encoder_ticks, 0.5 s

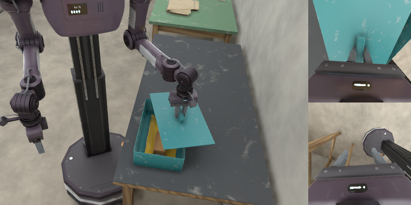R joints -26 -1 2 117 19 -91 66, 308 -260 142, -1 0 -100, -100 -3 1, 74. L joints -17 -2 11 111 21 -95 -43, 347 317 153, 0 0 -100, -19 -98 0, 20. Torso joints 945. Base. Camera 1022 -129 964, -66 31 -69, 36 93 7
1747,2038,2073,3378,2268,1013,2805,74,1858,2030,2178,3314,2287,969,1555,20,945,0,0,2048

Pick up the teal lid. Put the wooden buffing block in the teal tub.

1747,2038,2072,3378,2268,1014,2805,74,1812,2050,2057,3319,2232,1013,1540,0,945,0,0,2048
